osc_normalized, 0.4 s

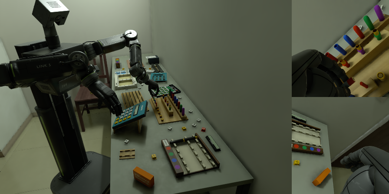R 531 -206 288, -1 0 -100, 100 0 -1, 81, tips 13 -10 103, 18 89 104, 3 90 105, -11 90 102, -24 88 86. L 480 299 101, -1 1 -100, -81 -59 0, 6, tips 12 -31 105, 20 -48 105, 5 -49 105, -9 -36 47, -19 -35 42. Base. Camera 947 -682 640, -42 79 -45, 89 44 -7

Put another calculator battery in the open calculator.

[-0.016, 0.018, 0.012, -0.003, -0.004, 0.000, -1.00, 0.000, 0.000, 0.000, 0.000, 0.000, 0.000, 0.000, 0.000, 0.000, 0.000, 0.000, 0.000, 0.000, 0.000, 0.000, -0.013, 0.015, 0.002, -0.004, -0.004, 0.000, 1.00, 0.000, 0.000, 0.000, 0.000, 0.000, 0.000, 0.000, 0.000, 0.000, 0.000, 0.000, 0.000, 0.000, 0.000, 0.000, 0.001, -0.001, 0.001]
